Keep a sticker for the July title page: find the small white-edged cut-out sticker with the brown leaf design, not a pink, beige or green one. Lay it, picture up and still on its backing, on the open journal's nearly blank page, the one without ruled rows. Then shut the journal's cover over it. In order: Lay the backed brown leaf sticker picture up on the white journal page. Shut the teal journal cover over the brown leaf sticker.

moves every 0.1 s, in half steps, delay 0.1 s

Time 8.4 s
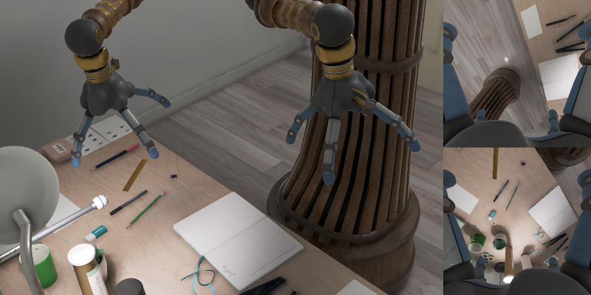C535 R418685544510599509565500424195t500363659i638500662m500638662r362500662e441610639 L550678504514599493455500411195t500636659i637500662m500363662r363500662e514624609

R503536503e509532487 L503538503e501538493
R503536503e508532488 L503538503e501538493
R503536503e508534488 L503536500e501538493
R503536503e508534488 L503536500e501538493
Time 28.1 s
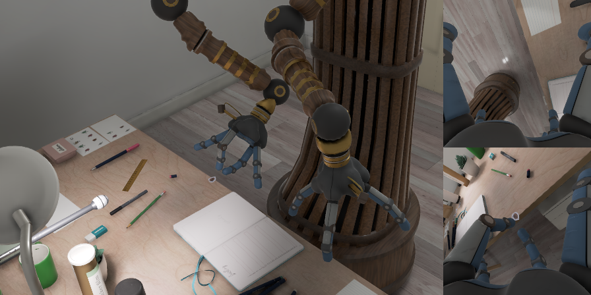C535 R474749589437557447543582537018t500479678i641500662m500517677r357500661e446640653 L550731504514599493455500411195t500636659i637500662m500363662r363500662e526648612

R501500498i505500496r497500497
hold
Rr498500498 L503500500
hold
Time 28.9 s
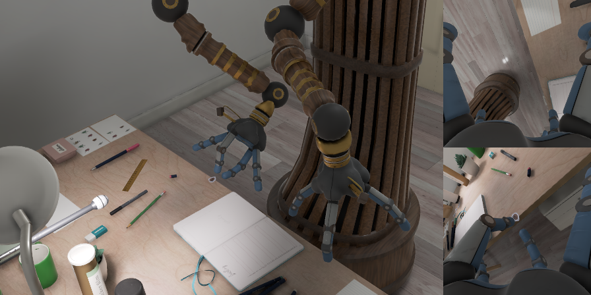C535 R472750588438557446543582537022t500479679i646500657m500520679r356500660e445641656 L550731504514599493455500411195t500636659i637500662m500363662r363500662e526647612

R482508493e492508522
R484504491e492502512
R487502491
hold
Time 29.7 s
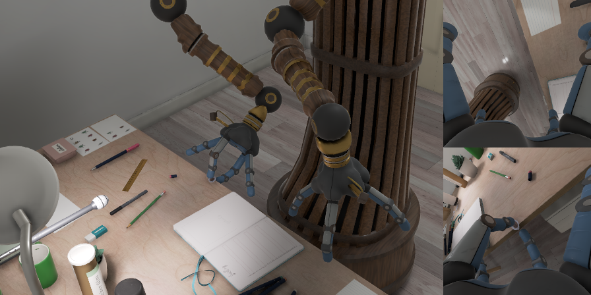C535 R468752586438557446543582537020t500481679i646500657m500520679r357500660e444642659 L550731504514599493455500411195t500636659i637500662m500363662r363500662e526648612

Rt500506499m500493499
Rt500506499m500493499
Rt500505500m500494500
Rt500504500m500495500
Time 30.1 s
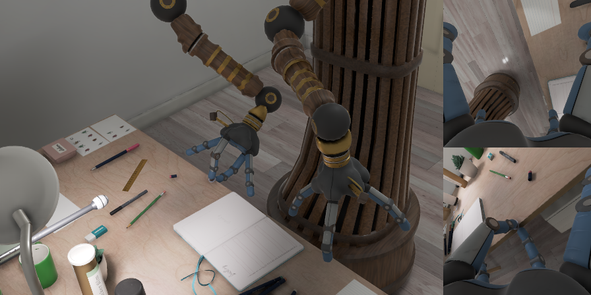C535 R468752586438557446543582537004t500488679i646500657m500512679r357500661e444642659 L550731504514599493455500411195t500636659i637500662m500363662r363500662e526648612

Rt500504500m500494500
Rt500502498i498500501m500496497
Rt500502498i494500505m500495496r501500500
Ri492500506m500496496r502500502
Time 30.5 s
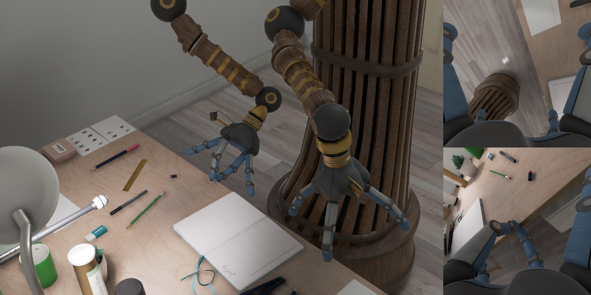C535 R468752586438557446543582537000t500490679i645500658m500509679r357500661e444642659 L550731504514599493455500411195t500636659i637500662m500363662r363500662e526648611

R502496501m500498498r502500502
R502492501i494500505
R502490501i496500503r501500500
R502486501t500502499i495500504
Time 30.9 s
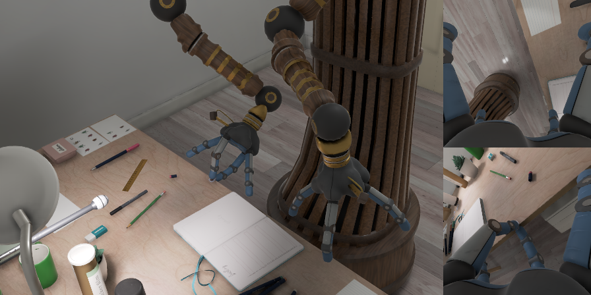C535 R468751586438557446543582537000t500490678i637500664m500509678r361500664e443641659 L550731504514599493455500411195t500636659i637500662m500363662r363500662e526648611

R503482500i496500503r502500501
R503478500i497500502r506500504
R498476499
R494476495500500500500i499500501
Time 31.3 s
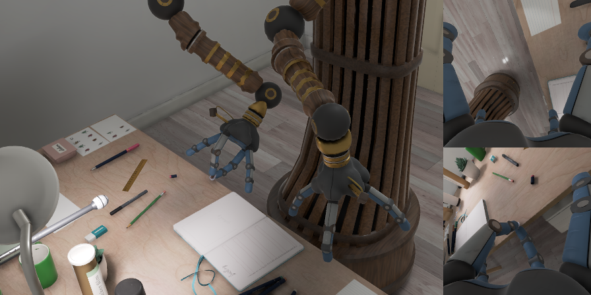C535 R468747586438557446543582537000t500491678i632500668m500508678r366500667e442639659 L550731504514599493455500411195t500636659i637500662m500363662r363500662e526648612

R498484496
R501494498
R502498501m500499500
hold
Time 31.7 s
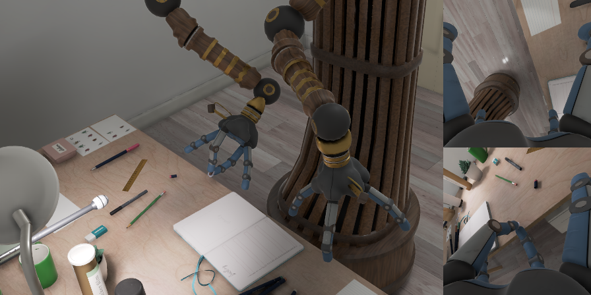C535 R467745585438557446543582537000t500491678i632500668m500508678r368500668e441637659 L550731504514599493455500411195t500636659i637500662m500363662r363500662e526648612

R503498500
R511496491503500497500m500498499
R521492478505500494500t500502499
R535486462508502491500
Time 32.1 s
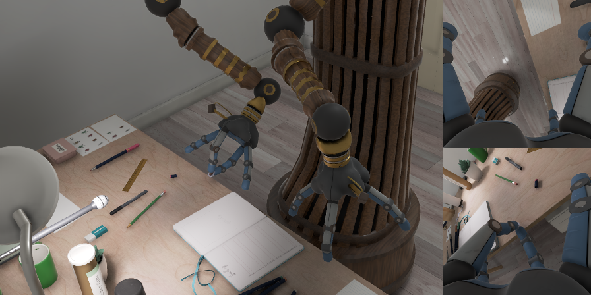C535 R469744584439559447545581538000t500491678i632500669m500509678r368500668e441637657 L550731504514599493455500411195t500636659i637500662m500363662r363500662e526648612

R551482446512504486500
R563478432516504482500 L500500500
R567476423515502479500
R566478419515502479500 L501500498
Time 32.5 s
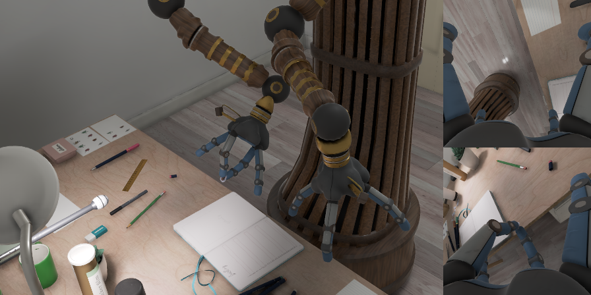C535 R480741571445570455555571544000t500491678i632500669m500509678r368500668e446636649 L550731504514599493455500411195t500636659i637500662m500363662r363500662e526648612

R556482419515502479500
R523492420514502480500
R490504428511502483500
R473508451508502488500 L499498502
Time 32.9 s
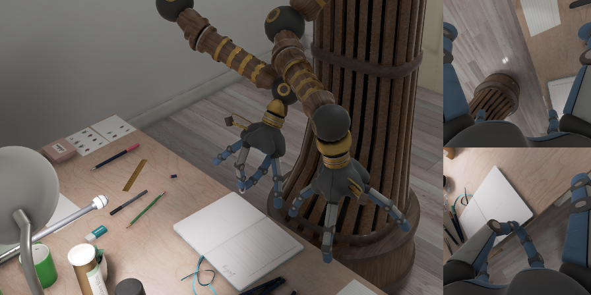C535 R489739553455582465565557550000t500491678i632500669m500509678r368500668e452634639 L550731503514599493455500411195t500636659i637500662m500363662r363500662e526648611

R475506474504500493500t500501499m500499499
R482502490501500496500t500501500m500499500
R490500497t500499500m500501500
R493498496t500499500m500502500
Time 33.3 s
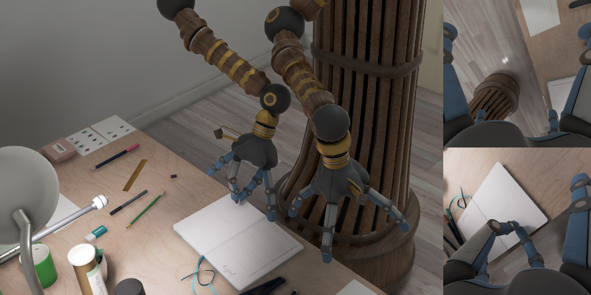C535 R485741548459586469568551552000t500491678i632500669m500509678r368500668e452633639 L550731503514599493455500411195t500636659i637500662m500363662r363500662e526648611

R494498498t500500499m500500499
R494498498t500499500m500501500
R494496498t500497500m500503500e501492493
R494496498t500491501i505500496m500511501r495500496
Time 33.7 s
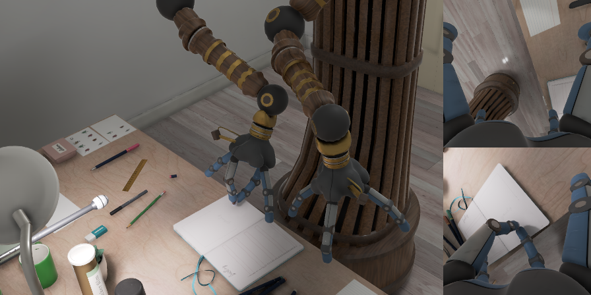C535 R483741546459586469568552552001t500490678i632500669m500510678r368500668e452632639 L550731503514599493455500411195t500636659i637500662m500363662r363500662e526648611

R495498496t500497501i508500494m500504501r492500495
R495498496501500498500t500493501i509500493m500507501r490500493
R494496498503500497500t500496500i508500494r492500494
R493498496504500495500t500491500i506500495m500509500r495500496
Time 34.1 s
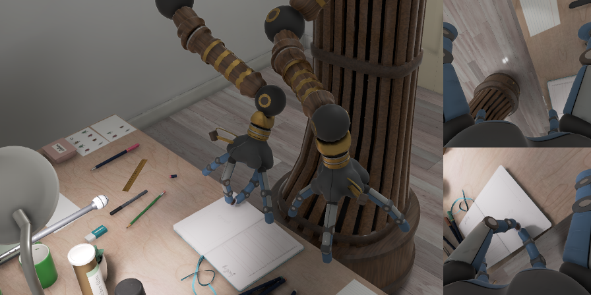C535 R482740545460586469569551552015t500482679i640500663m500517679r359500662e451631638 L550731503514599493455500411195t500636659i637500662m500363662r363500662e526647611

R493500496505500494500t500498500i504500496m500503500r496500496
R493498496505500494500t500494500m500506500
R494496495504500493500t500497500i502500498m500503500
R494496495505500491500t500491500m500508500
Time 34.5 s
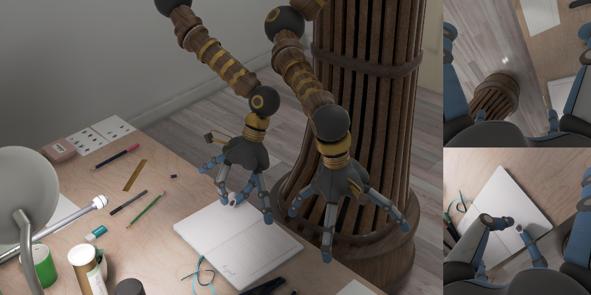C535 R480740544464589472571546554028t500476679i645500658m500524678r355500658e450630638 L550731503514599493455500411195t500636659i637500662m500363662r363500662e526647611

R491498495506500492500t500497500m500503500
R492498494505500494500t500494500m500507500
R494498495504500493500t500497500m500504500
R491498495505500494500t500492500m500509500
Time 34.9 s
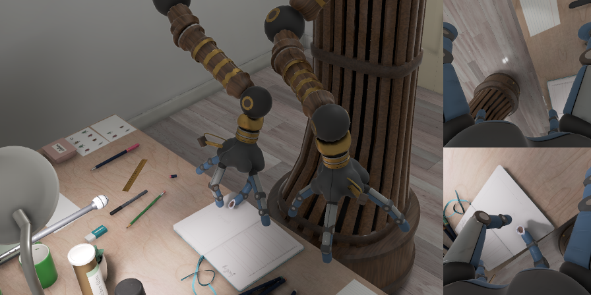C535 R479740543469592476573539556041t500469679i646500657m500530678r355500658e450629638 L550731503514599493455500411195t500636659i637500662m500363662r363500662e526647611

R491498495505500494500t500497500m500503500
R494498495504500493500t500493500m500507500
R491498495504500493500t500497500m500504500
R491500495505500494500t500492500m500509500
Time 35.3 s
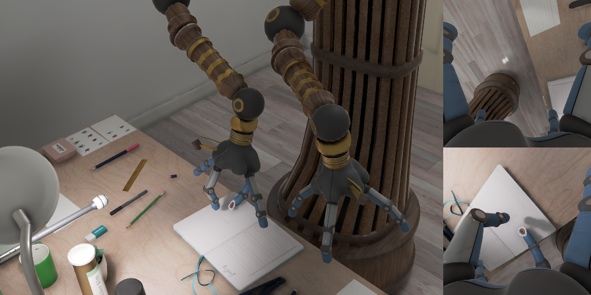C535 R477741541474594480575533557055t500462679i646500657m500537678r355500658e449629638 L550731503514599493455500411195t500636659i637500662m500363662r363500662e526647611

R494500495505500494500t500497500m500504500
R494500495505500494500t500493500m500507500
R491500495505500494500t500497500m500503500
R491500495505500491500t500492500m500508500
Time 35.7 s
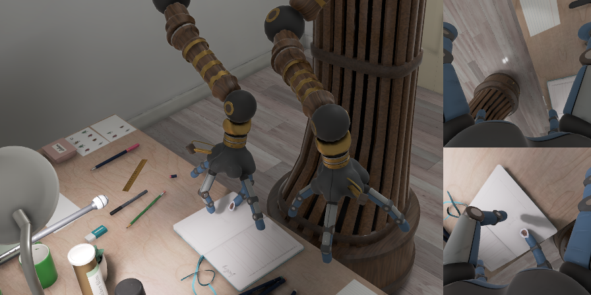C535 R475741540478596484577527558069t500456679i646500657m500544678r355500658e450628637 L550731503514599493455500411195t500636659i637500662m500363662r363500662e526647611

R491500495505500491500t500497500m500504500
R491500495505500494500t500493500m500508500 L498500506
R493500496505500494500t500497500m500503500 L494502510
R493500496505500494500t500492500m500508500 L487502518
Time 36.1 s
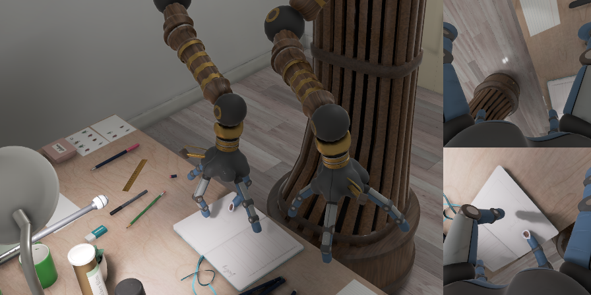C535 R473742539484598488578520559082t500449679i646500657m500551678r355500658e451628636 L549732504514599493455500411195t500636659i637500662m500363662r363500662e526648612

R493502496505500494500t500497500m500503500 L479504524
R494502495504500493500t500493500m500508500 L473506532
R494502495504500493500t500490500m500511500 L468508538
R502500504t500485500m500516500 L463510544
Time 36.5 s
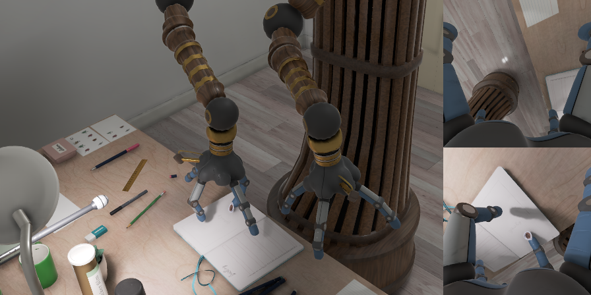C535 R471742537489599492579513560096t500442679i646500657m500557678r355500658e453629634 L544733510514599493455500411195t500636659i637500662m500363662r363500662e525647619

R514498512t500483500m500518500 L460510547
R520498517e497498500 L459510549
R523500519m500507500 L457512548
R524504518 L459512542
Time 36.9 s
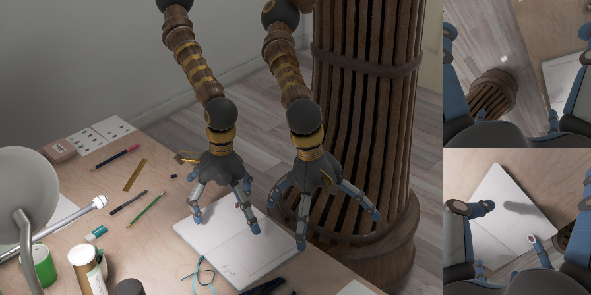C535 R474743540490599492579512560133t500424679i646500657m500576679r355500658e451629636 L534736520514599492455499411195t500636659i637500662m500363662r363500662e524646629

R521508515 L463512534
R512508510 L468512525
R508508506 L472510518502500501500
R505506504 L480506512
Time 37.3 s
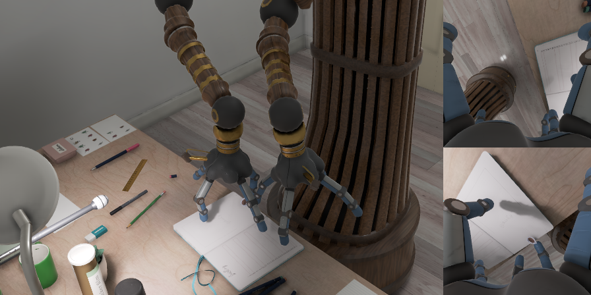C535 R478744542490599492579512560134t500423679i646500657m500577679r355500658e452630637 L526739526514599492455500411195t500636659i637500662m500363662r363500662e524645634

R503504500 L488502508
R503502500 L495500506
R502500501
hold
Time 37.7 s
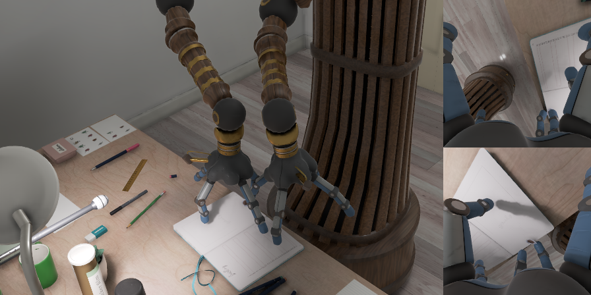C535 R478746542490599492579512560134t500423679i646500657m500577679r355500658e452631636 L524740528514599493455500411195t500636659i637500662m500363662r363500662e524645634

hold
hold
L495504509
R500500500 L487508518
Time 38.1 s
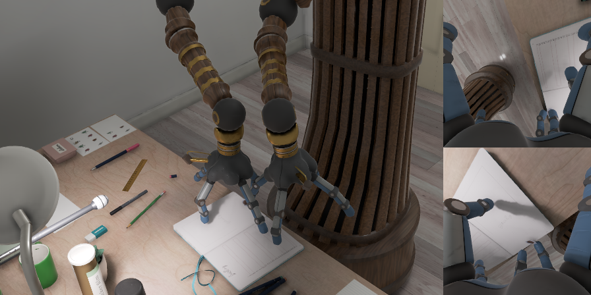C535 R478746542490599492579512560134t500423679i646500657m500577679r355500658e452631636 L523740528514599493455500411195t500636659i637500662m500363662r363500662e524645635

L484514525
L484518525
L491520516
L499518507
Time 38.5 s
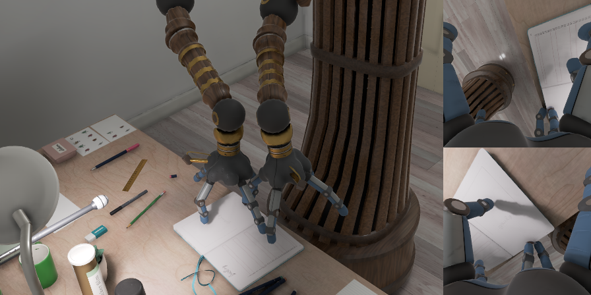C535 R477746542490599492579512560134t500423679i646500657m500577679r355500658e452631636 L520743533514599493455500411195t500636659i637500662m500363662r363500662e525646638

L502516501
L503514500
Lr498500499
hold
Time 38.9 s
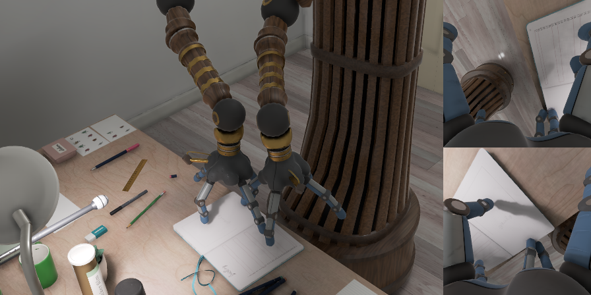C535 R478746542490599492579513560135t500423679i646500657m500577679r355500658e452631636 L520746533511599494455500411195t500636659i637500662m500363662r363500662e525646637

hold
hold
hold
hold
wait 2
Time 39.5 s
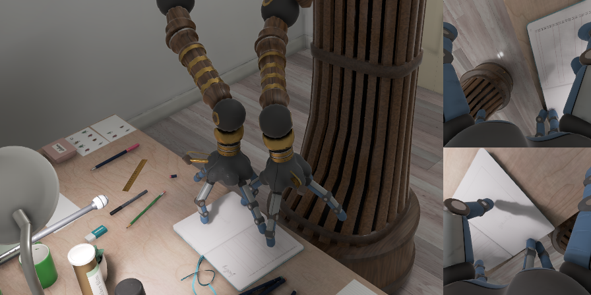C535 R478746542490599492579512560135t500423679i646500657m500577679r355500658e452631636 L520746533511599494455500411195t500636659i637500662m500363662r362500662e525646637

R500496503 Lr499501499
hold
hold
hold
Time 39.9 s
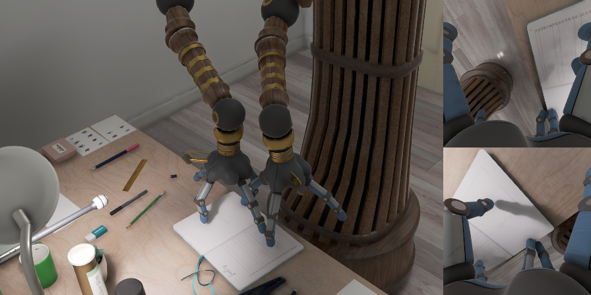C535 R477746542490599492579513560135t500423679i646500657m500577679r355500658e452631637 L520746533511599494455500411195t500636659i637500662m500363662r363500662e525646637

R502498504
R504498508 Lr498501499
R502498513 Lr497501499
R500498518
R495494530
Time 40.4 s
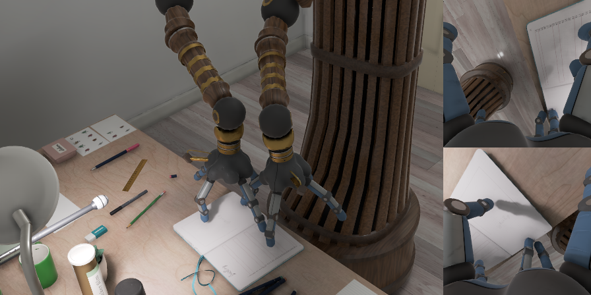C535 R478745544490599492579512560135t500423679i646500657m500577679r355500658e450631639 L520746533511599494455500411195t500636659i637500662m500363662r360501661e525646637

R488490542
R475482557e457490545 Lr501500500
R468478572e449486557 Lr501499500
R466478571502508501500e454490561 Lr501499500
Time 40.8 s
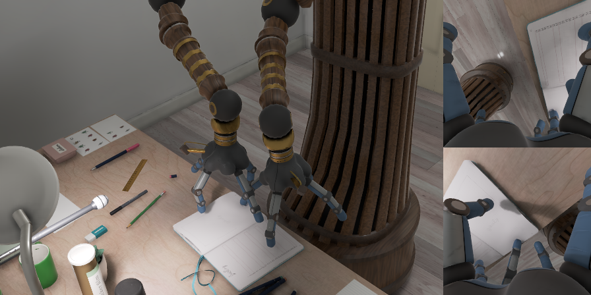C535 R474743555490599492579513560135t500423679i646500657m500577679r355500658e441629650 L520746533511599494455500411195t500636659i637500662m500363662r360501661e525646637

R467480564502518501500e465496554 Lr501499500
R469484555503526500500e473500548 L502488501r501499500
R470486548502532501500e481502541 L503474500498502493500
R471488546502534501500e483504538 L501474496497516495500
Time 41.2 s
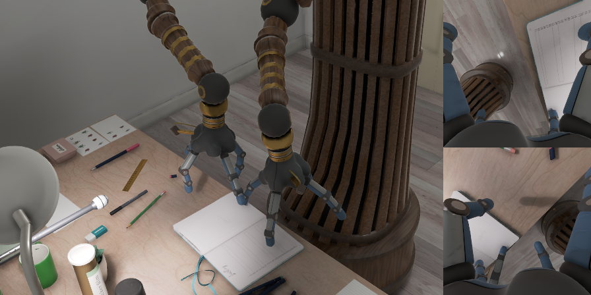C535 R466739569489599493587513547135t500423679i646500657m500577679r355500658e433629662 L519745533512599494455500411195t500636659i637500662m500363662r363500662e525646638

R470488545502534501500 L501480493498530499500r498500499
R465490541502534501500 L501494490500534500500
R465490538502532501500 L498504487498536499500
R462494539502532501500 L490512484500536500500
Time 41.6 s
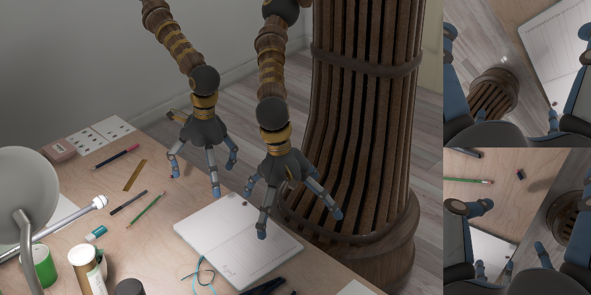C535 R458737578487599497596514522135t500423679i646500657m500577679r355500658e430630672 L519742531512599490436500423195t500636659i637500662m500363662r362500662e528649639

R461496537502532501500 L481514479500534500500
R464496533502530501500 L474518475499534502500
R470496527500526503500 L470518477499534502500
R479496519500518503500 L480510483499520502500
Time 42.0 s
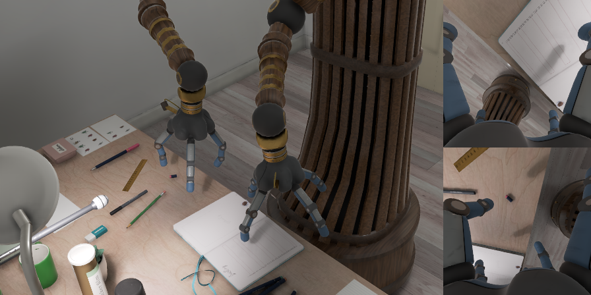C535 R449736586486599501599514499135t500423679i646500657m500577679r355500658e428632680 L513745527509599487418500443195t500636659i637500662m500363662r362500661e530653634

R488496511502510501500 L491502489
R495496506502506501500 L494498492
L494496492
L494494492
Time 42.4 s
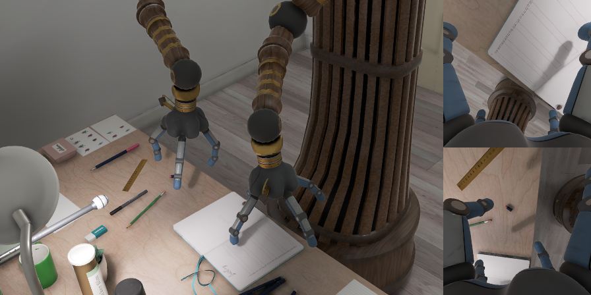C535 R446735589485599502598515491135t500423679i646500657m500577679r355500658e428632681 L510746524508599487415500448195t500636659i637500662m500363662r362500661e530653632

L494492492
L495492493
L495494493500500500500r500501500
L494498492
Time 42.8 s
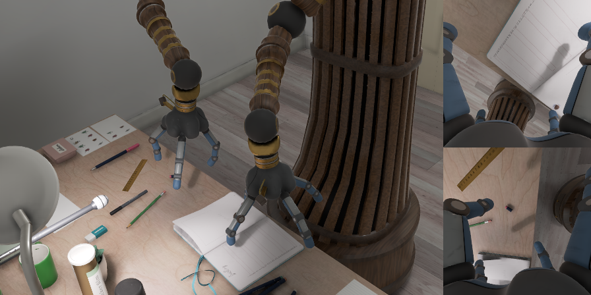C535 R446735589485599502598515491135t500423679i646500657m500577679r355500658e428632681 L509745522508599487415500448195t500636659i637500662m500363662r362499661e529652630

L492498491
L494490492
L500482494
L514472496
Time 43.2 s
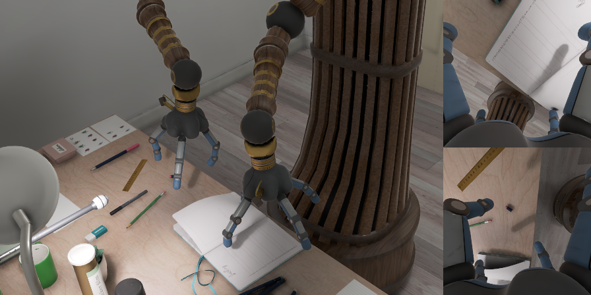C535 R446735588485599502598515491135t500423679i646500657m500577679r355500658e428632681 L507743520508599487415500448195t500636659i637500662m500363662r362500661e528651628

L527462496
L534454497
L535452496
L528462498
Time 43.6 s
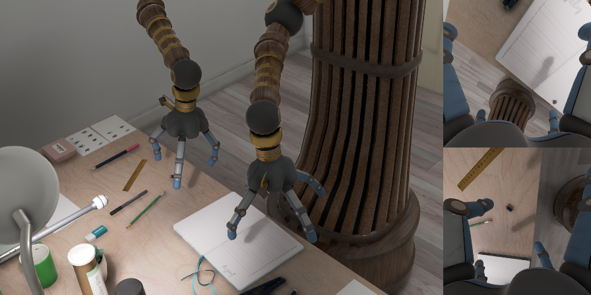C535 R446735589485599502598515491135t500423679i646500657m500577679r355500658e428632681 L512735520508599486414499448195t500636659i637500662m500363662r362500661e527650631

L520476498
L510488498
hold
hold
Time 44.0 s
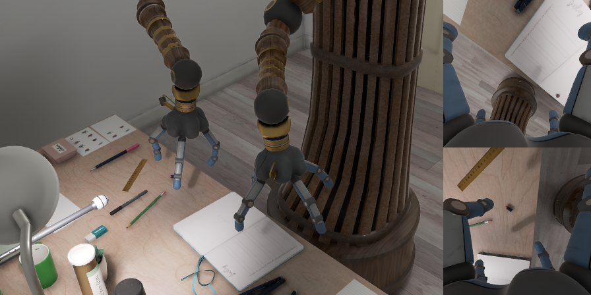C535 R446735588485599502598515491135t500423679i646500657m500577679r355500658e428632681 L515730519508599486415500448195t500636659i637500662m500363662r362500661e527649631

hold
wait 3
R504500498
hold
hold
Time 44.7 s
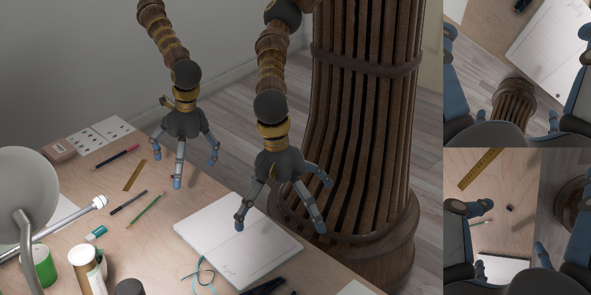C535 R447736588485599502598515491135t500423679i646500657m500577679r355500658e428632681 L515730519508599487415500448195t500636659i637500662m500363662r362500661e527649631

hold
Lt500499501i502500499m500500501
Lt500493507i504500498m500507505r498500499
Lt500482514i505500498m500517512r495500498
Lt500478517i505500498m500524515r494500497
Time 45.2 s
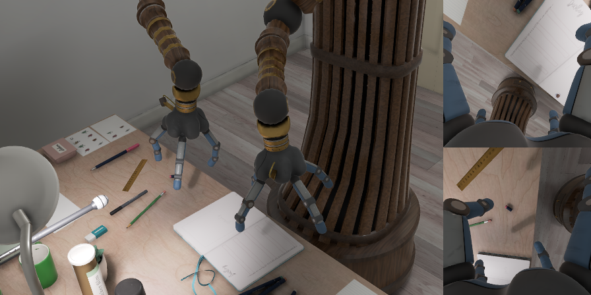C535 R447736588485599502598515491135t500423679i646500657m500577679r355500658e428632681 L515730519508599487415500448195t500629666i641500660m500369667r359500660e527649631

Lt500481513i501500500m500521512r499500500
Lt500489506i502500499r498500499
Lt500496502i502500498r498500499
hold
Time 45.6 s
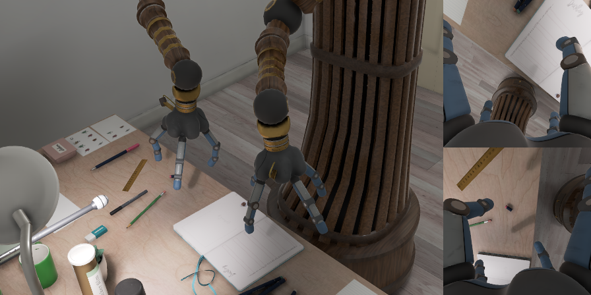C535 R447736588485599502598515491135t500423679i646500657m500577679r355500658e428632681 L515730519508599487415500448195t500609679i645500658m500389679r354500658e527649631

hold
Rt500496500m500503500
Rt500480499i498500501m500519499r502500501
Rt500461493i495500503m500540493r504500502
Rt500452484i494500504m500550486r506500503
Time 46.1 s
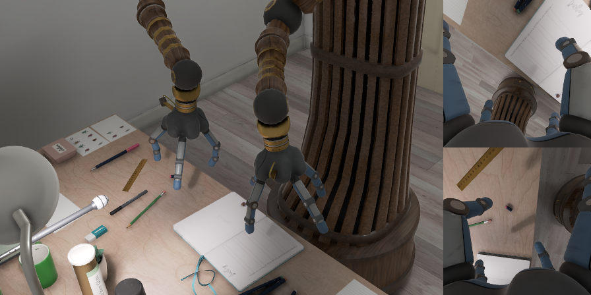C535 R447736588485599502598515491159t500410679i644500658m500588679r356500659e428632681 L515730519508599487415500448195t500610679i646500657m500390679r354500657e527649631

Rt500462483i495500503m500542484
Rt500479488m500524488r503500501
hold
Rt500491493
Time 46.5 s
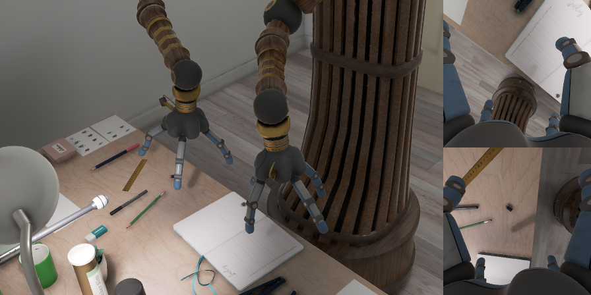C535 R447736588485599502598515491195t500371666i638500662m500636663r362500662e428632681 L515730519508599487415500448195t500610679i646500657m500390679r354500657e527649631

hold
Rt500500497
Rt500500499
R503498500 L504498501500500503500t500494500m500506500
